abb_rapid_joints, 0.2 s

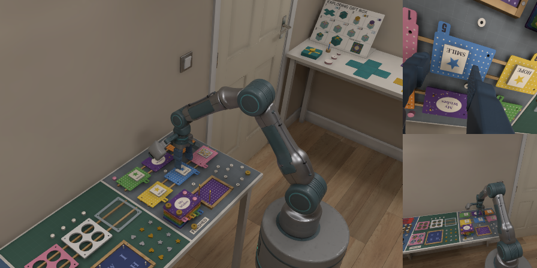R joints 15 32 99 7 49 0, 581 -123 868, 3 8 -100, 33 94 9, 65. Torso joints 80. Base. Camera 90 1227 2148, 22 -76 -61, -95 -31 4
MoveAbsJ [14.8,31.8,98.7,6.8,48.9,-0.1], vmax, fine, tool0;
g_MoveTo 65.0;
Set_torso [80.4];
Set_base [0.0,0.0,0.0];

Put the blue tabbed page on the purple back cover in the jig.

MoveAbsJ [14.9,31.2,98.4,6.7,49.8,0.0], vmax, fine, tool0;
Set_torso [59.4];
Set_base [0.0,-0.2,0.0];
